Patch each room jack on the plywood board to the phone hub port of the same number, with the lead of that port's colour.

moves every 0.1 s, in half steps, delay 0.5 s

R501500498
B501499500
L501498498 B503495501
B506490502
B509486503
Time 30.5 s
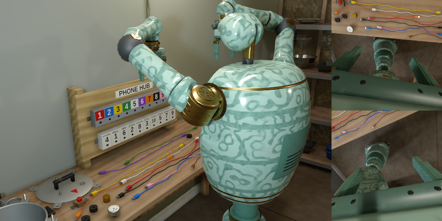C518 R567562611500600500574500567110e635529615 L483579585501600500575499567110e468536514

R502500504 B512481504
B515476505
B518472506
B520469506
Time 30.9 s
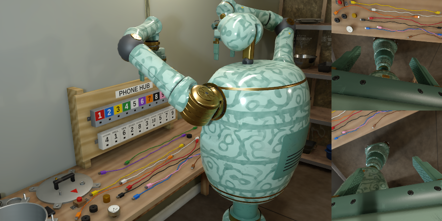C518 R567562613500600500574500567110e635529618 L483579586501600501574499567110e469536516

B523466507
B525462508
B526459508
B527457508
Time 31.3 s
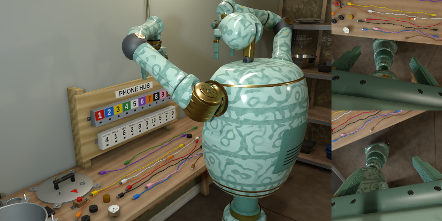C518 R569562624500600500573500568110e637529629 L486579596501600500573499568110e472536526

B528456509
B529455509
L498500499 B530455509
B530455509
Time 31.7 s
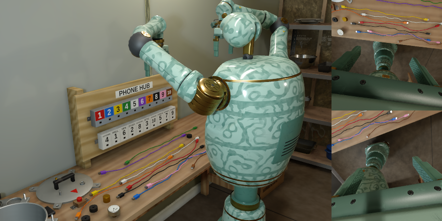C518 R571562643500600500572500570110e639529649 L488579613501600500572499570110e476536542

B529455510
B529455509
B528457508
B526459508
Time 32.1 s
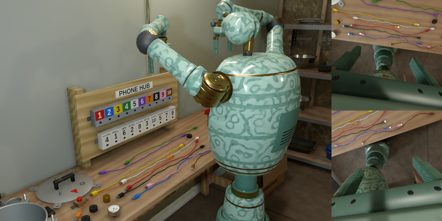C518 R573562665500600500570500572110e641529673 L492579633500600500570499571110e481536562

B524462508
B523465507
B521468507
B518472506
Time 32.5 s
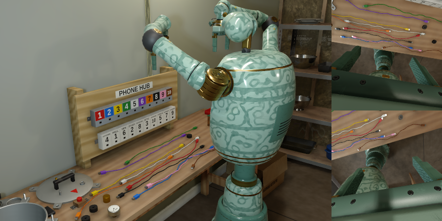C518 R575562687500600500568500573110e642529696 L494579653500600500568499573110e485536581

B515476505
B513480504
B510485503
B507490502
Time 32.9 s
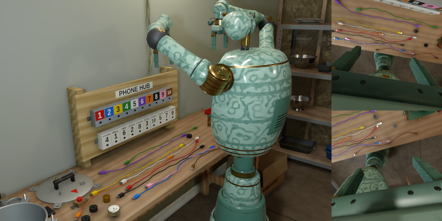C518 R575562704500600500566500575110e643529716 L495579668500600500566500575110e489536597

B503495501
hold
hold
hold
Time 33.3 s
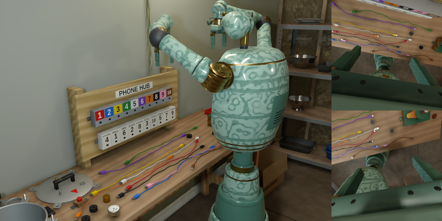C518 R576562715500600500565500576110e643529726 L496579678500600500566500576110e490536606

hold
hold
L494512495502496501460
L486528486503490502460
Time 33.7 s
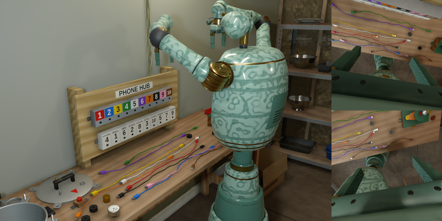C518 R576562715500600500565500576110e643529728 L496579678500600500565499576110e490536607

L477546477505484507460
L468564472507478508460
L459582465507472511468
L451596459508468512500
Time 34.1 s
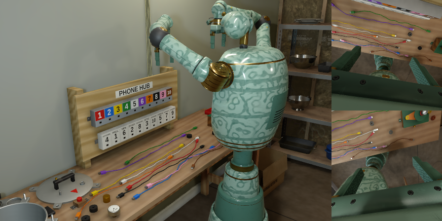C518 R576562716500600500565500576110e643529728 L496580678500600501565499576098e490537606

L448604453509464515500
L448606453509464515500
L448606453508464516500
L448608453506464518500
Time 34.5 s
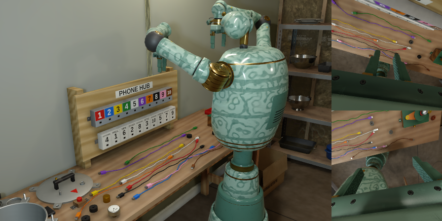C518 R576562716500600500565500576110e643529728 L489593673494600504552499586026e483542598

L448606453503464518500
L448606453503464518500
L445606454502464517500
L446606452502464517500
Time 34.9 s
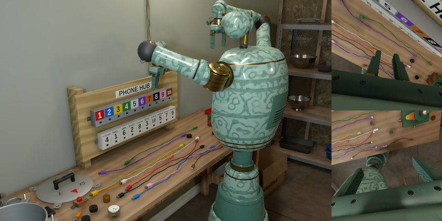C518 R576562716500600500565500576110e643529728 L478616663481598507527498596026e477552588

L446604452501464518500
L445606454498464519500
L445606454498464519500e497574513
L445604454498464519500e501586508
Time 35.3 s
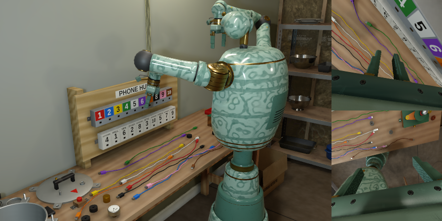C518 R576562716500600500565500576110e643529728 L466640653468595502501498600026e473562585

L446604452495464519500e507590511
L449602455493466518500e515592517
L457592461493470515500
L462576467496474512500
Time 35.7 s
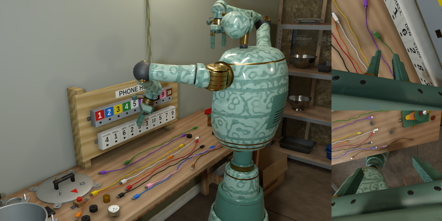C518 R576562716500600500565500576110e643530728 L454663643457590491474497597026e472575586

L473552479498482509500
L484530488498488506500
L494512495
hold
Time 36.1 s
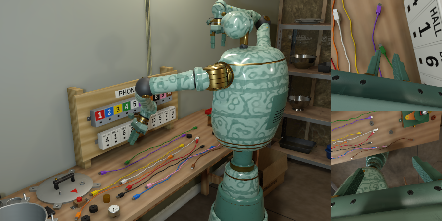C518 R576562716500600500565500576110e643529728 L444685633451583475451497587026e475594590

hold
hold
L502510501500498500511
L502522504500496500500
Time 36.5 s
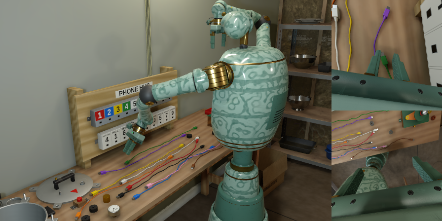C518 R576562716500600500565500576110e643529728 L440693630450581469443496582026e477601593

L502534507500496500500
L501542508500494500500
L501542506
L502534501
L501526498
